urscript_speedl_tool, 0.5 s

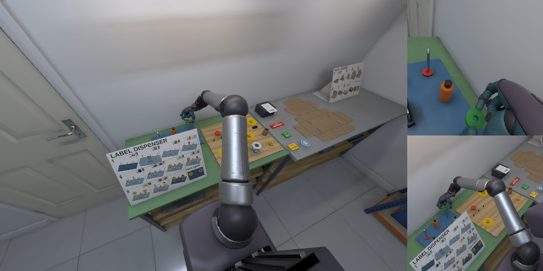R -112 642 698, -14 96 -24, -86 0 50, 16, tips 17 25 107, 18 67 108, 7 45 65, -10 43 57, -21 41 52. Base. Camera 763, 0 75 67, 100 0 0

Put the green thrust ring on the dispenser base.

speedl(in_tool([-0.033, -0.003, 0.113, 0.03, 0.01, 0.01]), a=5)
rq_move(252)
set_thumb([0.000, 0.000, 0.000])
set_index([0.000, 0.000, 0.000])
set_middle([0.000, 0.000, 0.000])
set_ring([0.000, 0.000, 0.000])
set_little([0.000, 0.000, 0.000])
set_base([0.000, 0.000, 0.000])
